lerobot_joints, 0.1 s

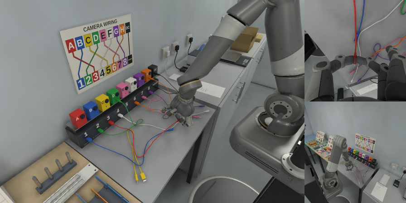R joints 1 20 37 136 -62 39 76, 419 154 919, 20 -16 -97, 97 -9 22, 3, tips 0 -15 158, 30 97 176, 0 12 160, -30 96 176. Torso joints 774. Base. Camera 1 725 1558, 59 -54 -60, -67 -75 1
{"j1.pos": 0.9, "j2.pos": 20.2, "j3.pos": 36.6, "j4.pos": 136.5, "j5.pos": -62.4, "j6.pos": 39.0, "j7.pos": 75.9, "grip.pos": 2, "thumb_x.pos": 0.0, "thumb_y.pos": -14.6, "thumb_z.pos": 158.0, "index_x.pos": 30.3, "index_y.pos": 96.6, "index_z.pos": 175.8, "middle_x.pos": 0.0, "middle_y.pos": 12.1, "middle_z.pos": 160.2, "ring_x.pos": -30.3, "ring_y.pos": 95.9, "ring_z.pos": 175.6, "t1.pos": 773.6, "forward.pos": 0.0, "left.pos": 0.0, "turn_left.pos": 0.0}

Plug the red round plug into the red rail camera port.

{"j1.pos": 3.3, "j2.pos": 17.7, "j3.pos": 40.3, "j4.pos": 135.4, "j5.pos": -57.4, "j6.pos": 40.5, "j7.pos": 67.1, "grip.pos": 0, "thumb_x.pos": 0.0, "thumb_y.pos": -5.6, "thumb_z.pos": 153.0, "index_x.pos": 30.3, "index_y.pos": 95.6, "index_z.pos": 175.8, "middle_x.pos": 0.0, "middle_y.pos": -0.9, "middle_z.pos": 152.2, "ring_x.pos": -30.3, "ring_y.pos": 94.9, "ring_z.pos": 175.6, "t1.pos": 773.6, "forward.pos": 0.2, "left.pos": 0.0, "turn_left.pos": 0.0}
